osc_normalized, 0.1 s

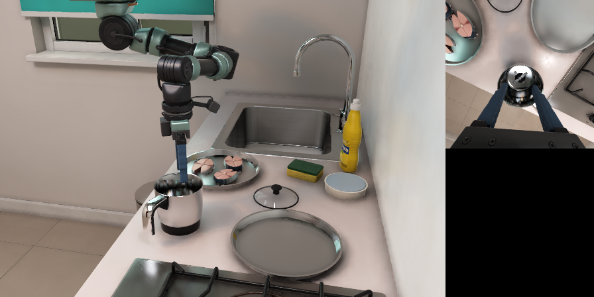R 318 -279 146, 1 1 -100, 40 -91 0, 53. Camera 605 -1124 603, -20 89 -41, 98 22 -1

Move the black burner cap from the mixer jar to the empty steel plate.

[-0.010, -0.006, 0.001, 0.000, 0.000, 0.000, -0.34]
